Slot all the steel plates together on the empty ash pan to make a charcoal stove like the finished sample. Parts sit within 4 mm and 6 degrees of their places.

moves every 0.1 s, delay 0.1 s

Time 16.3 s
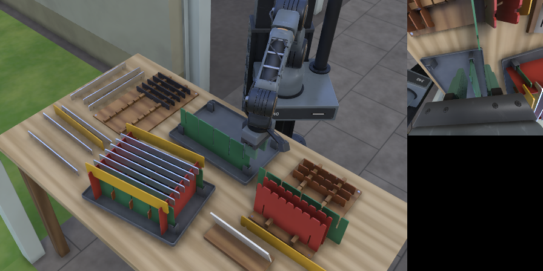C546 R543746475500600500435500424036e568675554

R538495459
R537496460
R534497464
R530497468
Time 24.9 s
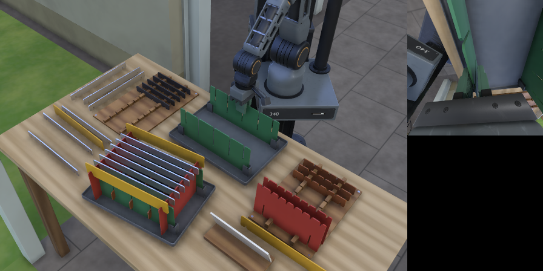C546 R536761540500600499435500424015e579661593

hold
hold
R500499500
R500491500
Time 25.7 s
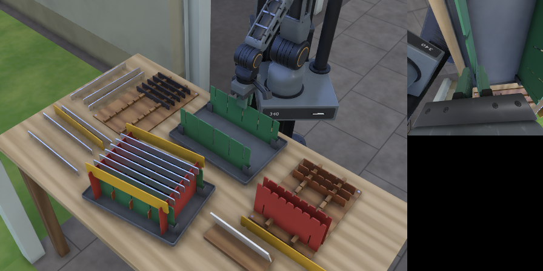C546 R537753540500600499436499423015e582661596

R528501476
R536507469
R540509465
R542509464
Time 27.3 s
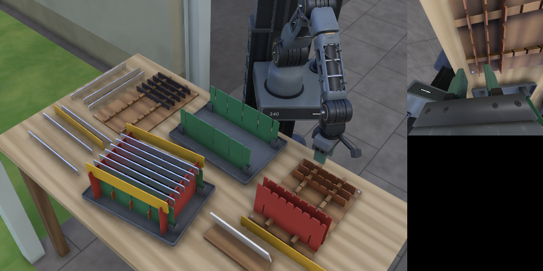C546 R598764487500600500435500424036e588671559

hold
hold
hold
hold
R504505495500500500480
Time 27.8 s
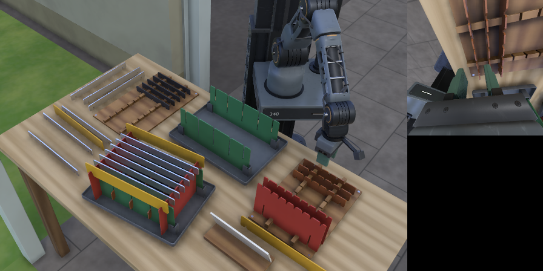C546 R599765486500600500435500424036e588672557

R508511490
R512518488500500501500
R512521489
R507522493
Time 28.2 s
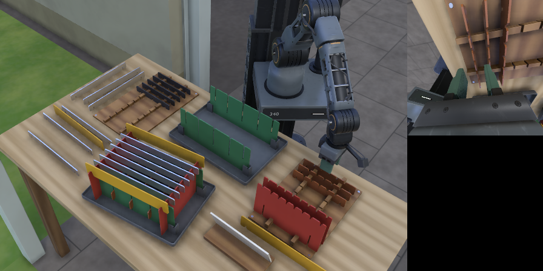C546 R603770482500600500435500424036e590675553

R502520497
R500516500
R501514500
R500509500
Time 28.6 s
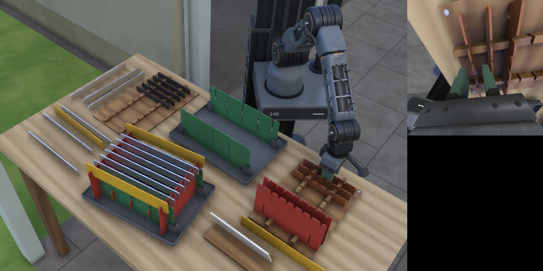C546 R604778480500600500435500424025e592679548

R500503500
hold
R500499500500499500484
hold
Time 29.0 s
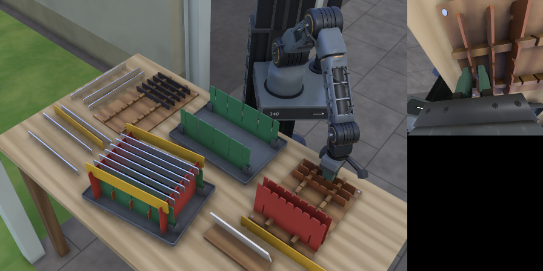C546 R604780480500600500435500424012e592680547

hold
hold
R500499500
R500493500
R500485500
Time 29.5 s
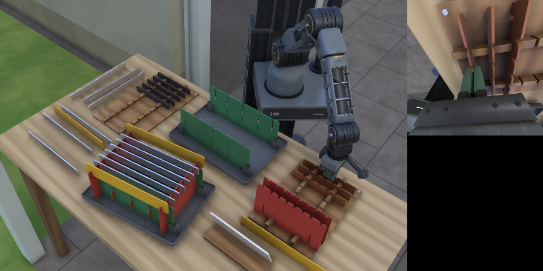C546 R604780480500600500435500424003e592680547

R500480500
R500481500
R500488500
hold
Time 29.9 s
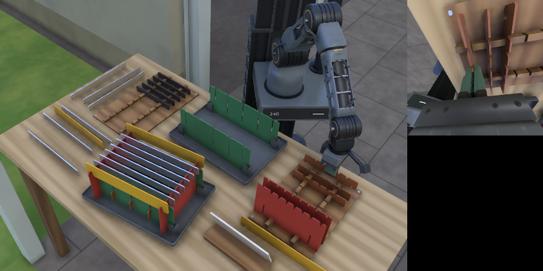C546 R604773480500600500436500423003e591677550

hold
hold
R495493502499504500500
R490486505499507500500
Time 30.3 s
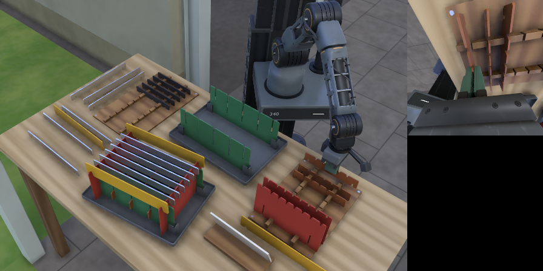C546 R604772480500600500435500424003e591677550

R482477508500511500500
R477472510501515500500
R474470512501518500500
R473471513500519500500
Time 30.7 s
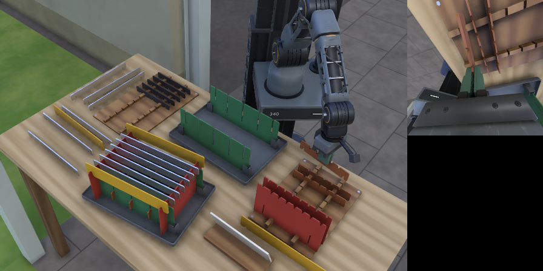C546 R596762484500600500422500437003e588672557

R472473513500518500500
R472475513500518500500
R473479513500518500500
R473483513500518500500
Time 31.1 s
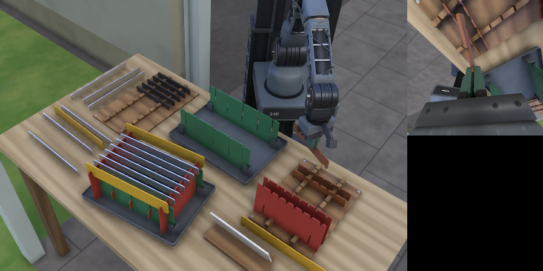C546 R584750490500600499408500461003e583667566

R472487513501519500500
R472490513501519500500
R473494513500518501500
R473497513500518501500
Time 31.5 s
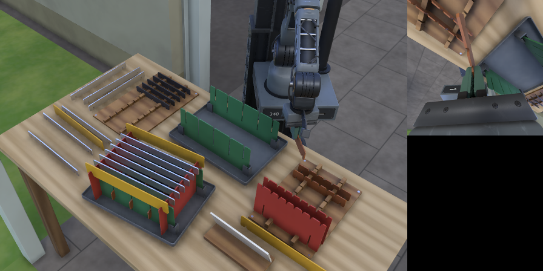C546 R572745496500600500401500488003e580665573

R472499513500518500500
R472500512500518500500
R472499513500519500500
R473499513500518500500
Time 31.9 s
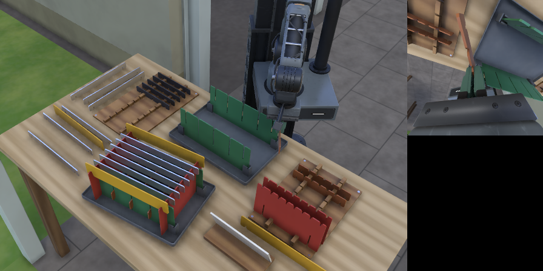C546 R560745501500600500401500515003e578664577

R473499513500518500500
R473500513501518500500
R472500513501519500500
R473500513500518501500
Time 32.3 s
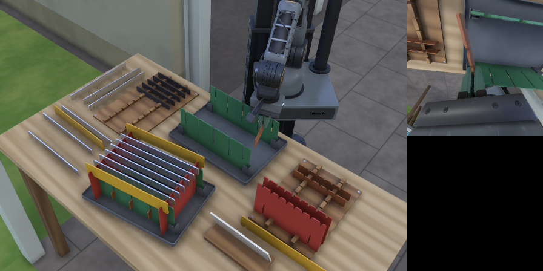C546 R548745507501600500409501542003e576663579

R475499512500516501500
R479499510500514500500
R484500507500511500500
R490500504500507500500
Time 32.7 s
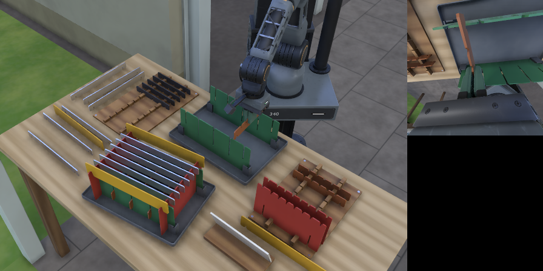C546 R538745512500600500421501562003e574663581

R496499502
hold
hold
hold
hold
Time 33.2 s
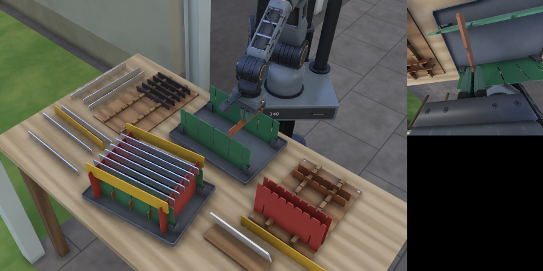C546 R537745512500600500424500565003e574663581

R499501502
R498502503
R498503503
R498504503
R499507502
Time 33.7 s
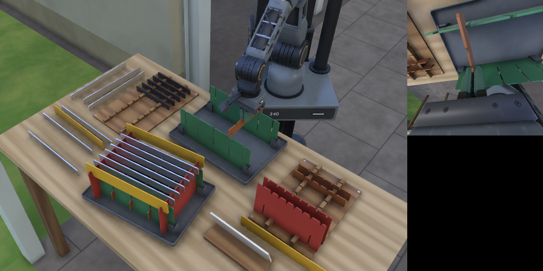C546 R536746513500600500424500565003e573663581

R499509502
R500510501
R500512500
R500518500
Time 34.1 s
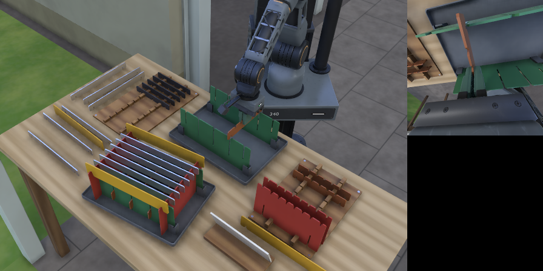C546 R536750514500600500424500565003e573663580

R500524500
R500527500
R500528501
R501524501
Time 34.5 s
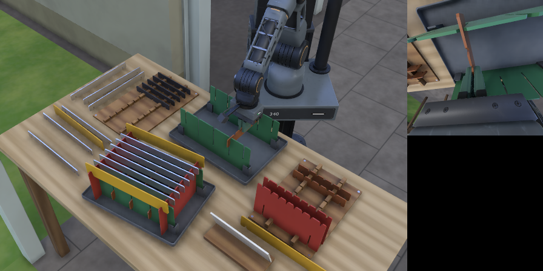C546 R535760514500600500424500565003e570665576

R500520500500500501500
R500515500
R500512500
R500509501
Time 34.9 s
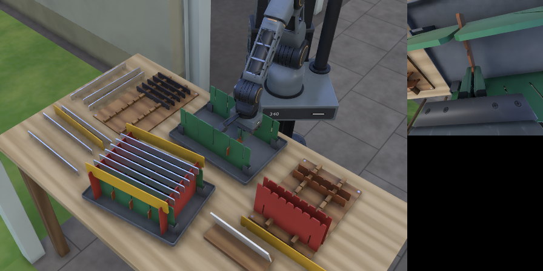C546 R536769514500600500424500565003e568666571

R500509500500500500512
R501507501
hold
hold
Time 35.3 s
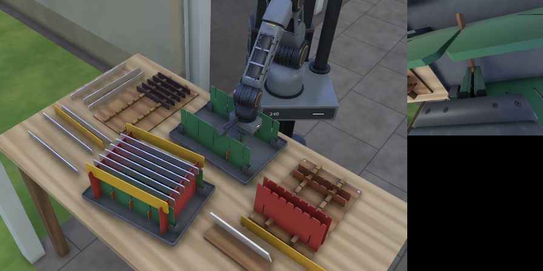C546 R535773514500600500424500565003e567667569

hold
hold
hold
hold
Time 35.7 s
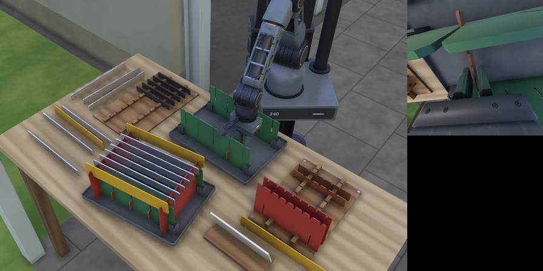C546 R536773514500600500424500565015e567667569

R500490500
R500478499
R500465499
R500458499
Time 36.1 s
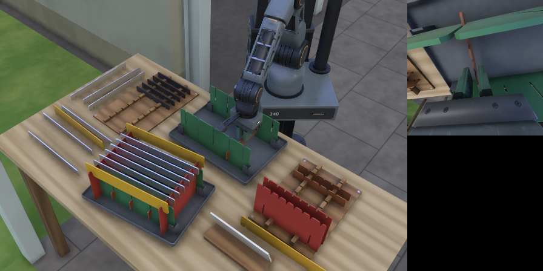C546 R536766514500600500424500565015e568666572

R500460499500499500500
R503469498501497500521
R509484494501493499500
R516496490500488499500
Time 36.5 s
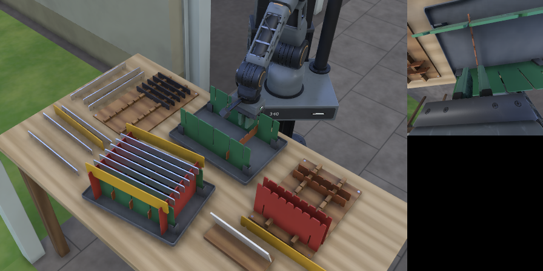C546 R537751513499600500422499562015e573663579

R521504488500484500500
R524506486500482500500
R525507485500481500500
R524506484500481500500
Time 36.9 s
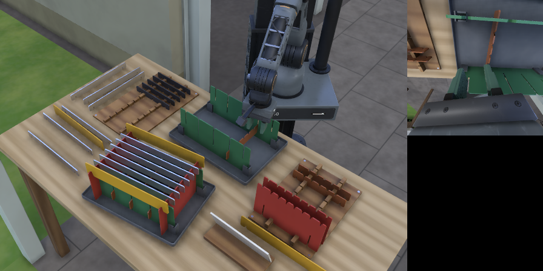C546 R546752508500600500409500542036e574664577

R524506485500481500500
R525506485500481499500
R525506485500481499500
R525506485500481500500
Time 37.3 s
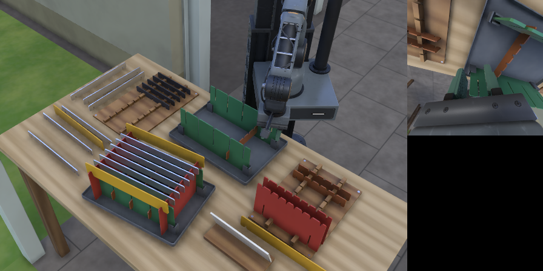C546 R557755501500600501401500514036e576665573

R525506485499480500500
R525506486500481499500
R524506485500481499500
R524506485500481500500
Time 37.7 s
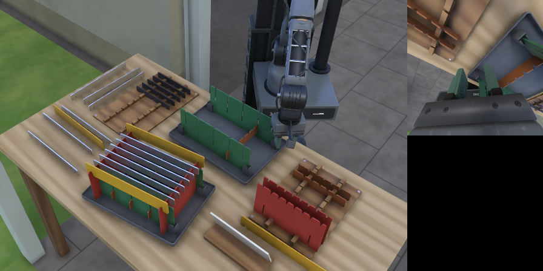C546 R567758495500600501401500486036e578666568

R525506485499481500500
R525506485500481500500
R524506485500481499500
R524507485500481499500
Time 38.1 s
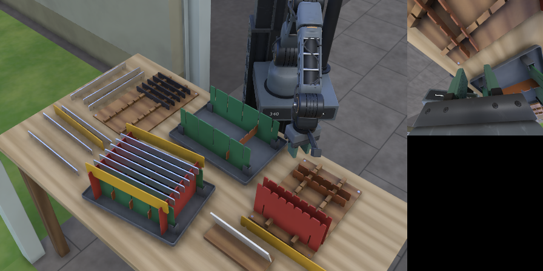C546 R578760488500600501409500458036e581669562

R525506485500481500500
R525506486500481500500
R522506487499483500500
R519505489499485499500
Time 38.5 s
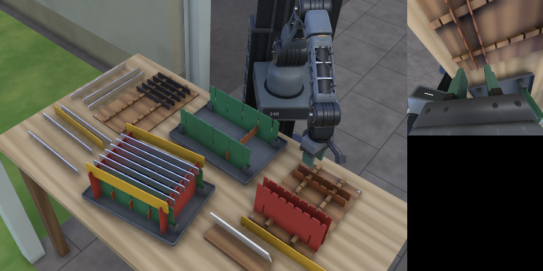C546 R589763482500600501425500434036e584672556

R514503491500489499500
R509502494500493500500
R504501497
hold
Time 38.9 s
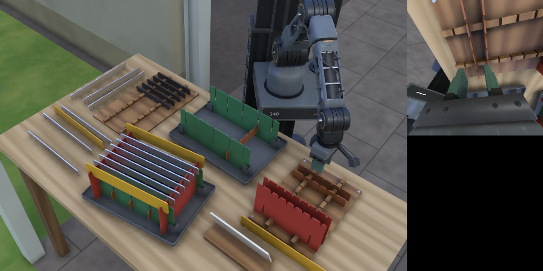C546 R594764478500600500435500424036e587675553

hold
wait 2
R504505497500500500480
R509512493
R511519491
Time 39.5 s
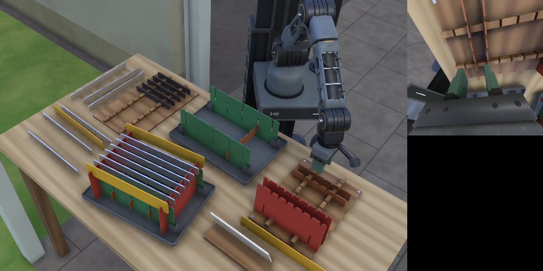C546 R594765478500600500435500424036e587675552

R510523492
R506522495
R503519498
R500516500
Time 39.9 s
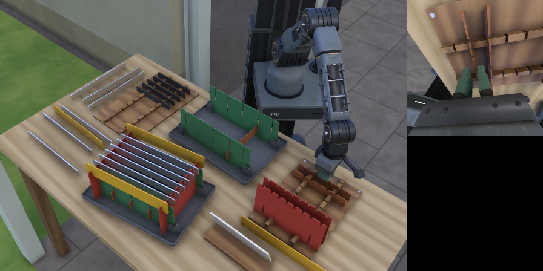C546 R598774475500600500435500424016e589680546

R500514500
R500508500
hold
hold
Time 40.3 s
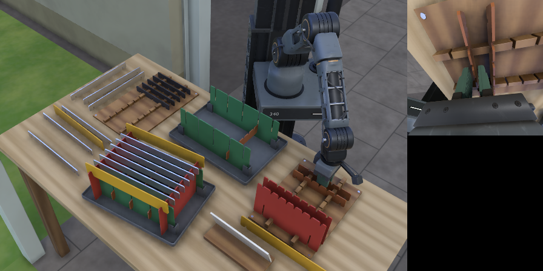C546 R599780475500600500435500424016e590682544

R500500500500500500484
hold
hold
hold
hold
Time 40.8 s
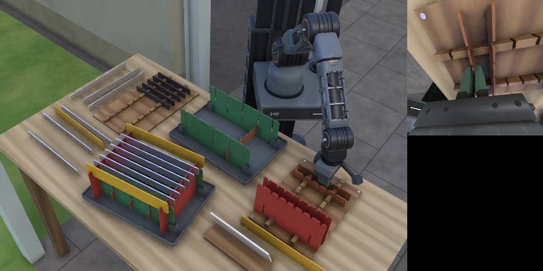C546 R599780474500600500435500424003e590682544

hold
R500499501
R500493500
R501485500
R501480500
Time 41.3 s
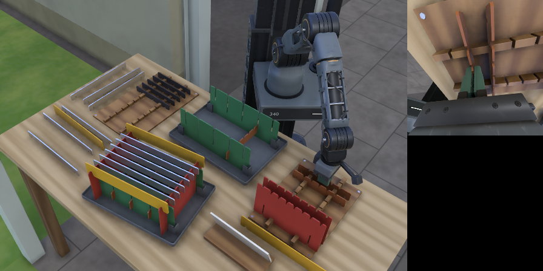C546 R598779475500600500435500424003e590682544

R501480500
R500488501
R500495500
R499500500
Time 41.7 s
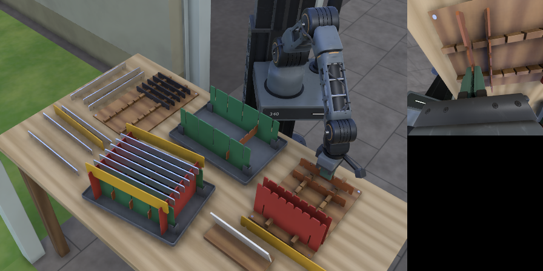C546 R599772475500600500435500424003e589679547

hold
hold
hold
R495492503500503500500
R488484507500507500500
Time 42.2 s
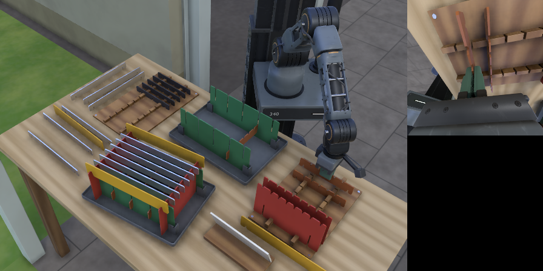C546 R599772475500600500435500424003e589679547

R480474512500511500500
R474467516500515500500
R471465519500517500500
R469466520500518500500
